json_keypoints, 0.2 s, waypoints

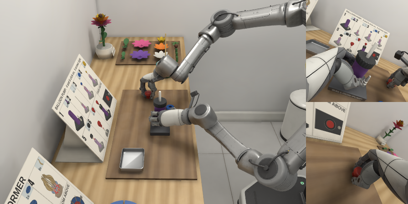R 782 -200 26, 0 0 -100, 81 -59 0, 19, tips 16 32 133, 25 67 135, 7 67 135, -11 47 60. L 701 9 81, 43 -75 -50, -87 -49 -1, 38, tips 14 -22 134, 25 -76 135, 6 -79 135, -11 -78 131. Base. Camera 569 1084 906, 12 -81 -58, -99 -14 -2
{"right": {"points": [782.7, -199.8, 145.6, 766.5, -188.6, 25.6, 798.3, -211.6, 25.6], "thumb": [15.5, 31.7, 133.5], "index": [25.4, 67.5, 135.2], "middle": [6.5, 66.9, 135.0], "ring": [-10.8, 47.1, 60.1]}, "left": {"points": [649.6, 99.4, 140.5, 675.3, -5.4, 80.4, 726.3, 23.2, 80.7], "thumb": [14.0, -22.5, 133.7], "index": [24.6, -75.6, 135.3], "middle": [6.3, -78.6, 135.0], "ring": [-10.9, -77.8, 130.9]}, "base": [0.0, 0.0, 0.000]}

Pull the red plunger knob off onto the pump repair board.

{"right": {"points": [783.1, -199.5, 145.3, 765.1, -187.2, 25.3, 800.5, -212.8, 25.3], "thumb": [14.5, 28.7, 133.5], "index": [25.4, 71.5, 135.2], "middle": [6.5, 69.9, 135.0], "ring": [-10.8, 47.2, 60.1]}, "left": {"points": [649.5, 99.4, 136.1, 681.8, -1.7, 75.8, 719.8, 19.8, 75.9], "thumb": [16.0, -56.5, 122.6], "index": [23.2, -56.4, 130.0], "middle": [6.2, -66.5, 132.2], "ring": [-11.0, -72.5, 130.0]}, "base": [0.0, 0.1, 0.000]}
